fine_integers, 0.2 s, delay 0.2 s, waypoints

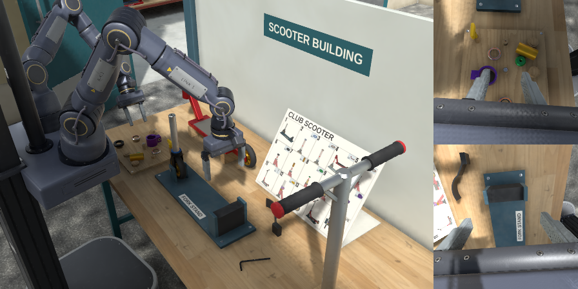R 313 -544 963, 0 0 -100, -99 17 0, 110. L 402 79 851, -14 -58 -81, -97 23 0, 50. Base. Camera -387 -1318 1723, 55 63 -54, 73 -68 -5
31296,-54397,96330,20229,-23992,-34,11000,40178,7870,85114,16042,-20371,5267,4987,0,0,0

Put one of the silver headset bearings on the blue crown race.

31291,-54428,96314,20214,-24025,-54,11000,40754,13025,83174,15979,-20494,5148,4987,26,67,-1
